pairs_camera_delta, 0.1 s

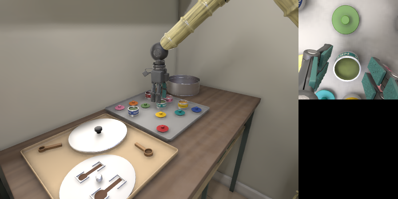R 51 -14 897, 2 92 39, 45 -36 82, 64. Base. Camera 408, -1 -92 -40

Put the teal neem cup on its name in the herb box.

position x=+1 y=+10 z=+5 rotation rx=+0.0 ry=+0.0 rz=+0.1 | base forward=+0 left=+0 turn_left=+0.0
